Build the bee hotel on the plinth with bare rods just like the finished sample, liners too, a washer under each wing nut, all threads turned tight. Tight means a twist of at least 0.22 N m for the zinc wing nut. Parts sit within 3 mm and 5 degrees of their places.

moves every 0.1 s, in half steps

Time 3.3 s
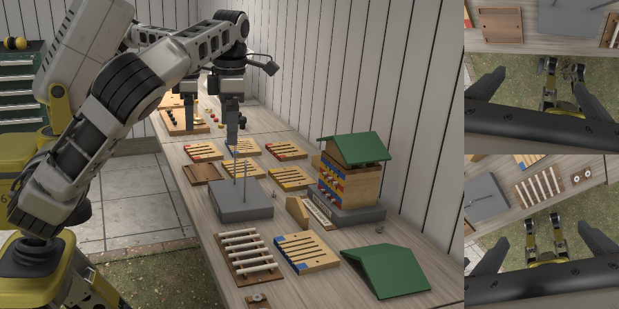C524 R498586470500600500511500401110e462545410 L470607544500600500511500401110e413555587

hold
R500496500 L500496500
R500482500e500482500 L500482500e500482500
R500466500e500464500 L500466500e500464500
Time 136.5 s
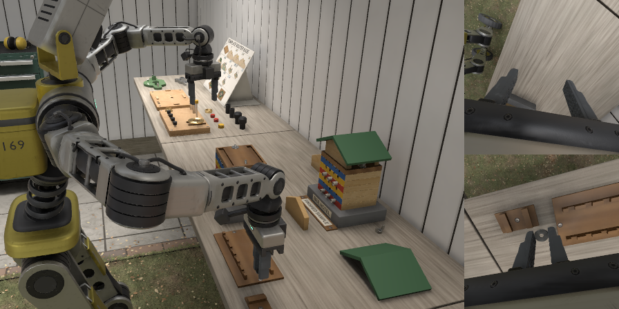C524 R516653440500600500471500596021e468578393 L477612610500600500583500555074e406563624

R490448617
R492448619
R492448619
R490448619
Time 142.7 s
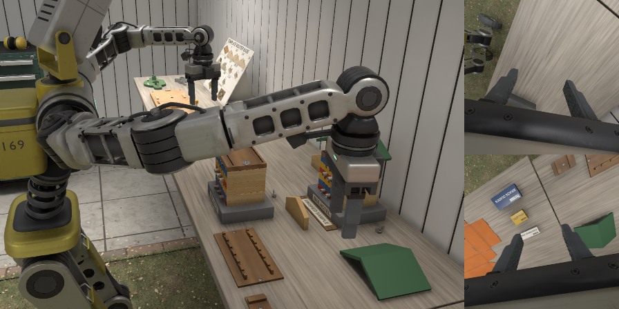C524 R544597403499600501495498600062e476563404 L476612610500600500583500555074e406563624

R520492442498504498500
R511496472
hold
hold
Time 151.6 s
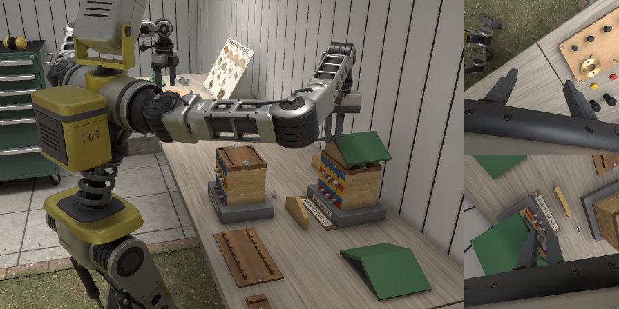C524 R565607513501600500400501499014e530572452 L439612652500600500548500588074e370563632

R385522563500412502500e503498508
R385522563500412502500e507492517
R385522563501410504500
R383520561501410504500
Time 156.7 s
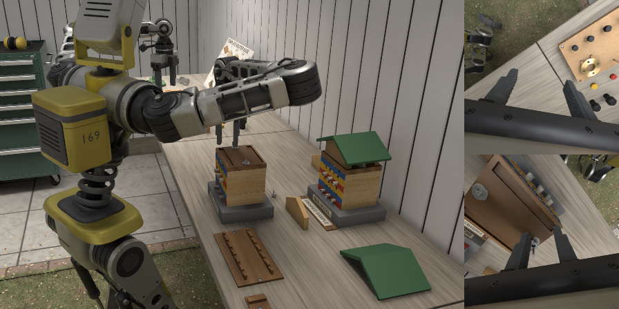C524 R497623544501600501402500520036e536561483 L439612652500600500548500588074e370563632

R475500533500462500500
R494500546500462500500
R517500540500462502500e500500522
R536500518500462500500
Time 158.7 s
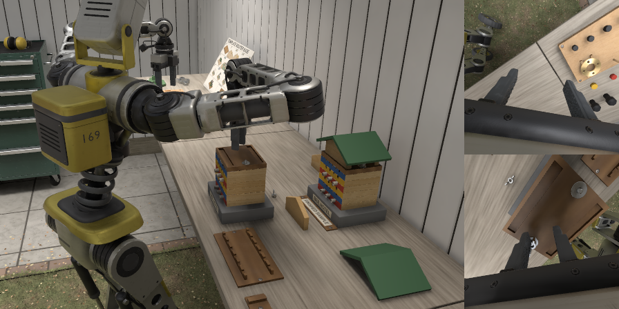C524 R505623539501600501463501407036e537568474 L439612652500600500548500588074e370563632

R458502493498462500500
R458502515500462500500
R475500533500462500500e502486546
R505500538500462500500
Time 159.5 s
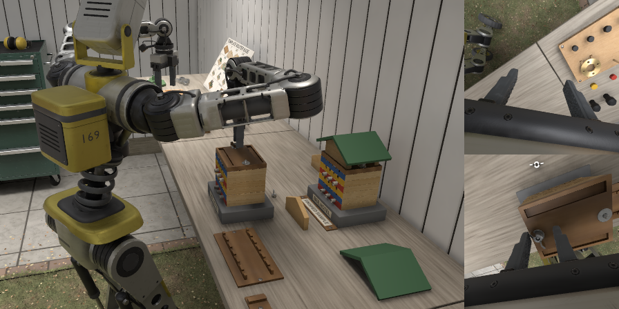C524 R507623545500600500518500402036e537568479 L439612652500600500548500588074e370563632

R518500464500464500500
R489502461500462498500
R467502473500462498500
R456502489498462500500
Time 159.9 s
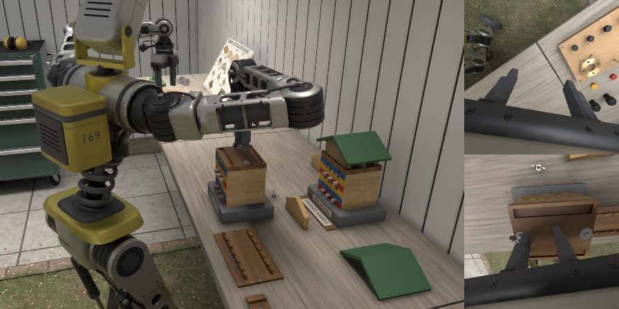C524 R507623538501600501544501410036e537570473 L439612652500600500548500588074e370563632

R464500516498462500500e503484538
R484500537500462500500
R511500549500462500500
R529500548500464500500
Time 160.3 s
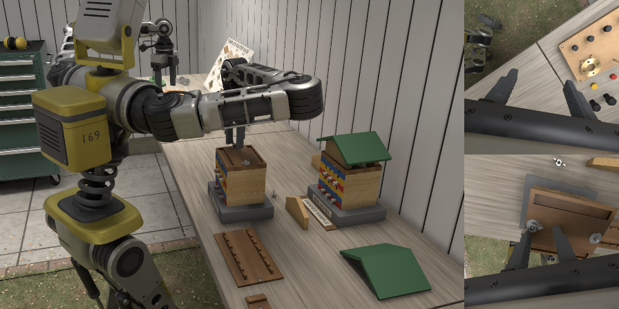C524 R503623544500600500568500426036e537568481 L439612652500600500548500588074e370563632

R515500530502478500500
R489500506
R481500495500500500500
hold
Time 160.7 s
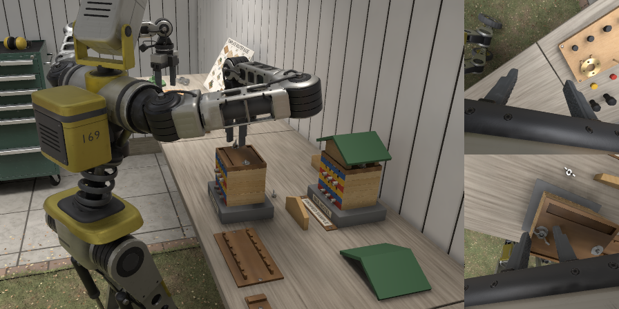C524 R503623547501600500575500433036e538568484 L439612652500600500548500588074e370563632

hold
R500500500500500500495
hold
R500500500500500500495
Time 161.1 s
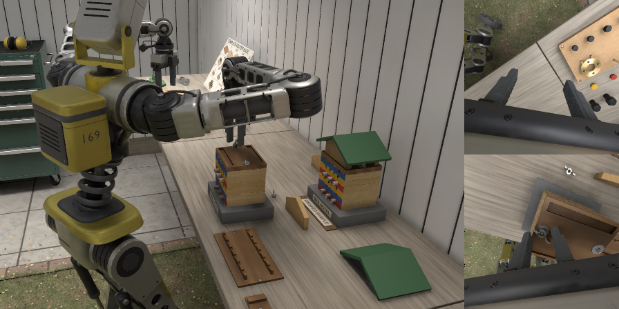C524 R503623547500600500574500433031e538568484 L439612652500600500548500588074e370563632

R500500500
R500500500500500500495
hold
R500500500500500500495
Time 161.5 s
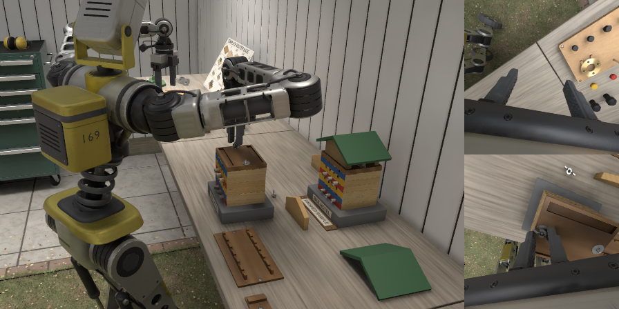C524 R503623547500600500575500433021e538568484 L439612652500600500548500588074e370563632

hold
R500500500500500500495
hold
R500500500500500500497
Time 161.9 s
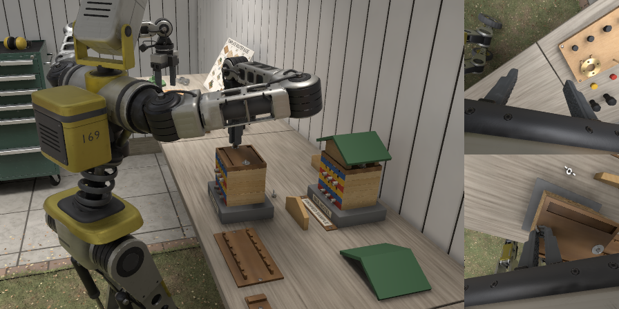C524 R503623547501600500575500433011e538568484 L439612652500600500548500588074e370563632

hold
R500500500500500500497
hold
hold
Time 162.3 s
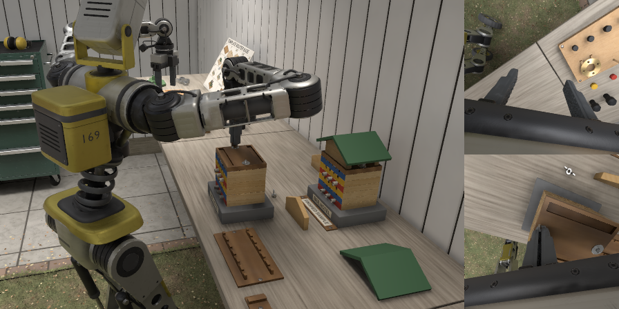C524 R503623547501600500574500433002e538568484 L439612652500600500548500588074e370563632

hold
R498500500500524500500
R498500500500550500505
R498500500500580502500e498490498
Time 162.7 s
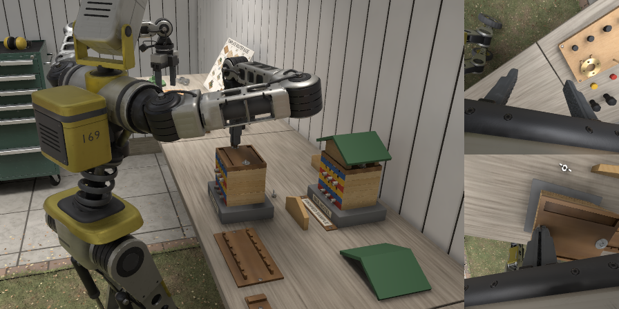C524 R503623547501600500562500421002e538568484 L439612652500600500548500588074e370563632

R498500500502602502500
R498500500500612502500
R498500500500614500500
R498500500500614500500e498486498
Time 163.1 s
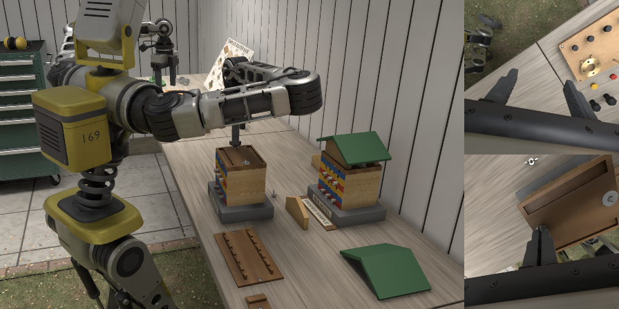C524 R503623547500600500489500401002e537566484 L439612652500600500548500588074e370563632

R498500500502614500500
R498500500502616502500
R498500502500616502500
R498500502500616502500e496488503
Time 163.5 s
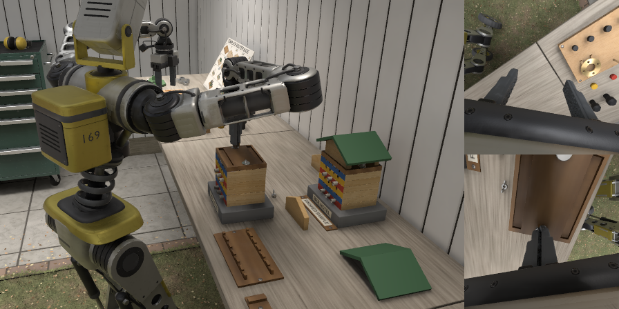C524 R503623547500600500419500441003e537564483 L439612652500600500548500588074e370563632

R498500502502616500500
R498500502502618500500
R500500502502618502500e496490499
R500500502500616502500
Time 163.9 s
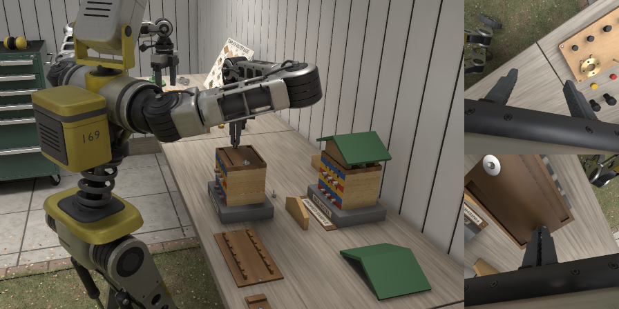C524 R503623547500600500402500521003e536562483 L439612652500600500548500588074e370563632

R500500502500614500505
R500500502500604500500e496486501
R500500502500588500505
R500500500500568500500
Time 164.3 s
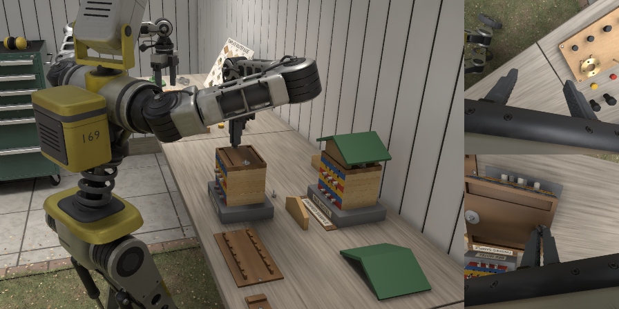C524 R503623547500600500440500580006e535560483 L439612652500600500548500588074e370563632

R500500500500552500505
R500500500500532500500
R500500500500514500505
hold
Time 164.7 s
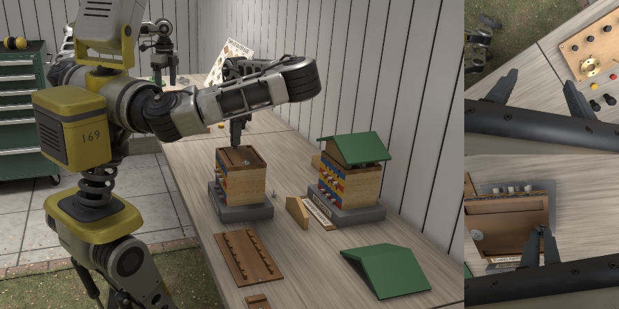C524 R503624547500600500459500591008e535559483 L439612652500600500548500588074e370563632

hold
R500500500500504500518 L509484484500500500488
R500496500 L520464466
R500480500 L533444446
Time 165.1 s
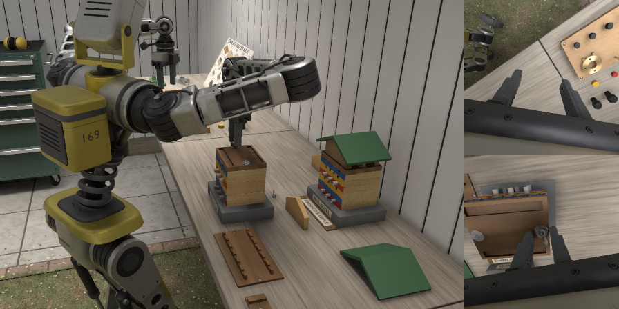C524 R503623547500600500461500592026e535559483 L441609649500600500548500588062e372561632

R502464500 L539434434
R508466497 L534442441
R521480494 L523458457
R549498489 L512478478
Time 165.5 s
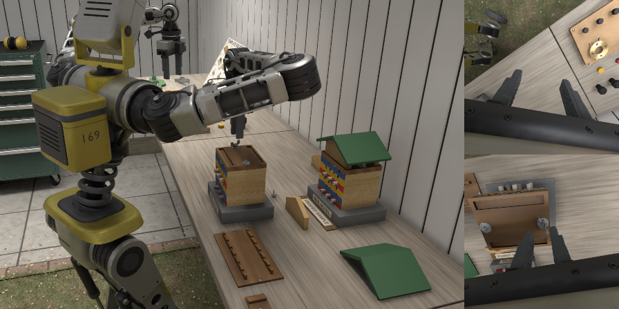C524 R505617546500600500461500592026e535558481 L448597637500600500548500588062e377555631

R574514481
R591530476e501528449
R595542475
R578560480
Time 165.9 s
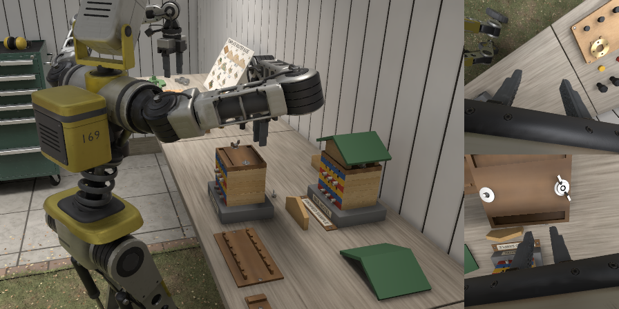C524 R523622542500600500461500592026e535564471 L449596636500600500548500588062e378555630

R556572486
R531566493
R513550496
R502526500
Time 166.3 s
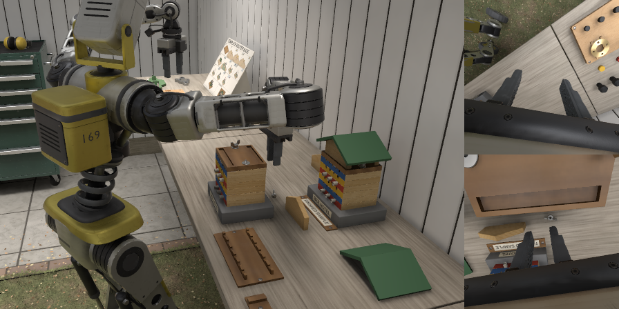C524 R531636540500600500461500592026e536570469 L449596636500600500548500588062e378555630

R500508500
hold
R500500500
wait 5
B500500498
B500500491
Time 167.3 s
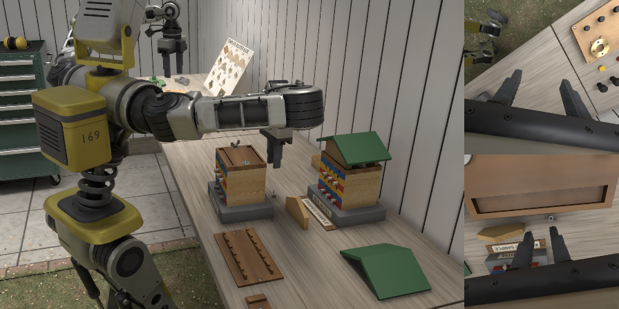C524 R531637539500600500461500592026e536570469 L449596636500600500548500588062e378555631

B500500482
B500500472
L502500498 B500500463
R500500498 B500500455
